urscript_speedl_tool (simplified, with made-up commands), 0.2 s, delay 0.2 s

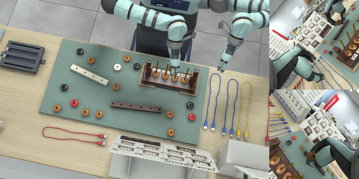R 216 1517 766, 0 100 -1, -6 -1 -100, 25, tips 13 20 104, 18 55 105, 3 59 105. L 421 1503 787, -1 100 0, 35 1 94, 49, tips 12 -8 104, 18 -70 105, 3 -70 105. Base. Camera 2583, 3 92 40, 100 -3 0

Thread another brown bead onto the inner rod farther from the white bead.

right: speedl(in_tool([0.030, -0.040, 0.025, 0.00, 0.00, 0.00]), a=5)
right: rq_move(224)
right: set_thumb([0.000, 0.000, 0.000])
right: set_index([0.000, 0.000, 0.000])
right: set_middle([0.000, 0.000, 0.000])
left: speedl(in_tool([0.000, -0.003, 0.001, 0.00, 0.00, 0.00]), a=5)
left: rq_move(98)
left: set_thumb([0.000, 0.000, 0.000])
left: set_index([0.000, 0.000, 0.000])
left: set_middle([0.000, 0.000, 0.000])
set_base([0.000, 0.000, 0.00])
